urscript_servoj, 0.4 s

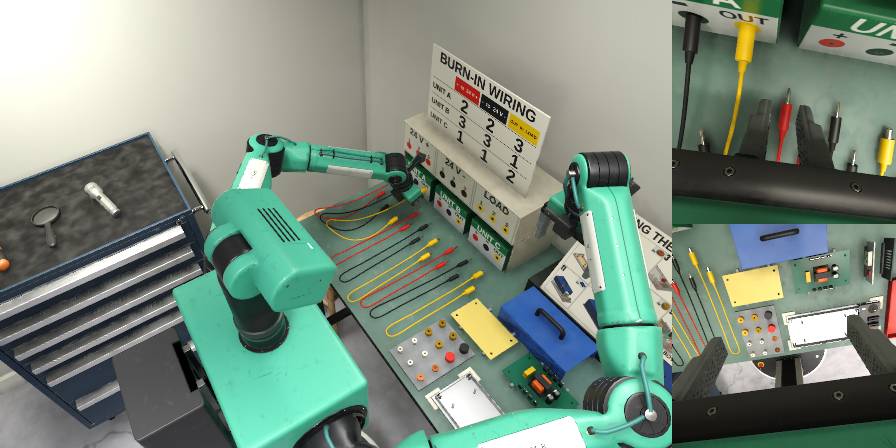R joints 97 21 -69 78 -89 114 -121, 644 -95 1216, 0 0 -100, 0 -100 0, 110. L joints 73 59 -91 84 69 -53 32, 699 445 860, 40 0 -91, 0 -100 0, 23. Torso joints 665. Base. Camera 1 -417 2004, 29 60 -75, 86 -50 -7
servoj([1.6848, 0.3642, -1.2035, 1.3670, -1.5465, 1.9905, -2.1141]) # right
rq_move(0) # right
servoj([1.2775, 1.0274, -1.5926, 1.4644, 1.2122, -0.9177, 0.5634]) # left
rq_move(201) # left
set_torso([0.665])
set_base([0.000, 0.000, 0.0000])

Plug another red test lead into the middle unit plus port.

servoj([1.6838, 0.3643, -1.2040, 1.3679, -1.5474, 1.9894, -2.1138]) # right
servoj([1.2447, 1.0344, -1.6040, 1.4913, 1.1761, -0.8873, 0.6045]) # left
set_base([0.000, 0.000, 0.0002])
